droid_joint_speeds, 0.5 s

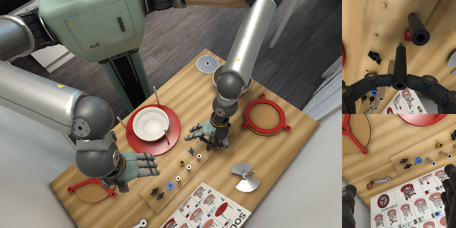R joints 126 8 -124 76 -72 41 64, 604 -78 284, 0 0 -100, 0 100 0, 126, tips 0 -75 145, 23 74 147, 0 74 147, -23 74 147. L joints 107 47 -120 104 -55 5 8, 568 215 102, 17 -20 -96, 76 65 0, 14, tips 0 18 128, 23 -88 140, 0 -14 129, -23 -89 140. Torso joints 778. Base. Camera 745 38 873, -42 10 -90, 37 92 -7

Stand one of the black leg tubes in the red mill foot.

[0.00, 0.00, 0.00, 0.00, 0.00, 0.00, 0.00, 0.00, 0.000, 0.000, 0.000, 0.000, 0.000, 0.000, 0.000, 0.000, 0.000, 0.000, 0.000, 0.000, 0.02, 0.01, 0.01, 0.01, -0.03, 0.01, 0.01, 1.00, 0.000, -0.002, 0.001, 0.000, 0.013, 0.006, 0.000, 0.000, 0.000, 0.000, 0.007, 0.005, 0.000, 0.000, 0.000, 0.000]
